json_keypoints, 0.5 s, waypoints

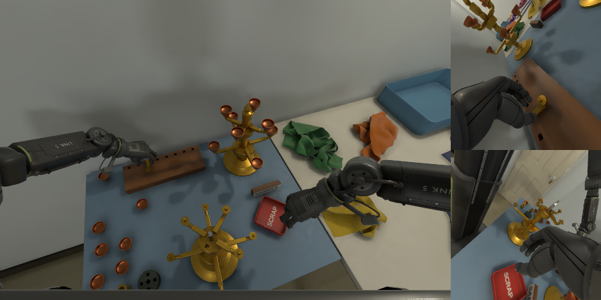R 293 -181 182, 0 0 -100, -26 97 0, 20, tips 13 23 105, 20 56 105, 5 56 106, -8 34 55, -18 33 50. L 542 293 69, 13 5 -99, -34 94 1, 20, tips 13 -23 105, 20 -55 105, 5 -56 106, -9 -34 55, -18 -33 50. Base. Head 0 54. Camera 126 0 730, 58 0 -81, 0 -100 0
{"right": {"points": [292.5, -180.7, 302.3, 298.3, -200.1, 182.3, 287.8, -161.3, 182.2], "thumb": [12.8, 23.2, 104.7], "index": [20.0, 55.9, 105.4], "middle": [4.8, 56.0, 105.5], "ring": [-8.1, 34.0, 55.0], "little": [-18.1, 32.8, 49.8]}, "left": {"points": [527.2, 286.4, 187.5, 535.5, 311.7, 68.8, 549.2, 274.1, 68.5], "thumb": [12.7, -23.0, 104.6], "index": [20.3, -55.2, 105.1], "middle": [5.3, -56.0, 105.6], "ring": [-8.5, -33.8, 55.1], "little": [-18.1, -33.0, 49.9]}, "base": [0.0, 0.0, 0.000], "head": [0.001, 0.950]}

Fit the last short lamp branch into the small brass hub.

{"right": {"points": [292.7, -180.9, 302.2, 298.5, -200.4, 182.2, 287.9, -161.1, 182.2], "thumb": [13.0, 23.3, 104.7], "index": [20.0, 56.0, 105.4], "middle": [4.8, 56.1, 105.5], "ring": [-8.1, 33.9, 54.8], "little": [-17.9, 32.9, 49.8]}, "left": {"points": [528.7, 285.4, 160.5, 536.8, 310.9, 41.8, 550.8, 272.9, 41.5], "thumb": [12.5, -23.0, 104.6], "middle": [5.3, -56.0, 105.5], "ring": [-8.6, -33.7, 55.1], "little": [-17.5, -33.1, 49.2]}, "head": [0.003, 0.949]}
